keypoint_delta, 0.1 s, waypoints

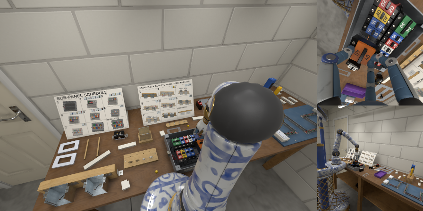R 235 588 375, 0 100 0, -25 0 97, 27, tips 0 -49 149, 7 5 146, -5 5 146. Base. Camera 1624, 0 67 74, 100 0 0

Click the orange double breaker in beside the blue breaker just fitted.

R496521499496500514504500485t500526495i488485489m513484489 B500500500
